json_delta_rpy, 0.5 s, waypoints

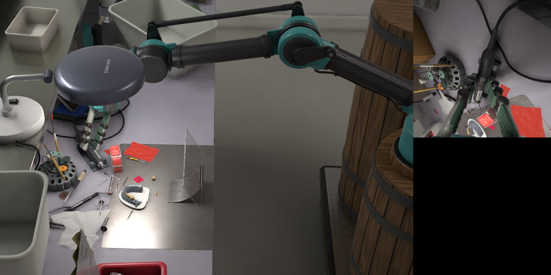R 294 -1006 41, 38 -29 -88, -55 69 -46, 26. Camera 1762 -605 1294, -77 -4 -64, -6 100 1

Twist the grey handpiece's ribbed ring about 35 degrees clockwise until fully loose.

{"arm": {"position": {"x": -2.2, "y": 3.2, "z": -6.3}, "rotation": {"roll": -19.3, "pitch": -13.0, "yaw": 4.1}, "grip": 0.14}}
